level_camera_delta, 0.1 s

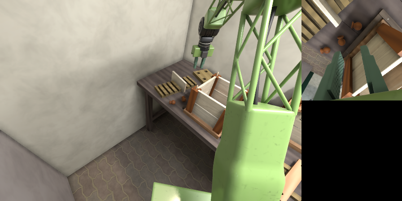R 298 481 763, 0 100 0, 100 0 5, 31. Base. Camera 723, 0 71 70, 100 0 0

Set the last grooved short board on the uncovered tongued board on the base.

R468513543500481500500 B500500500
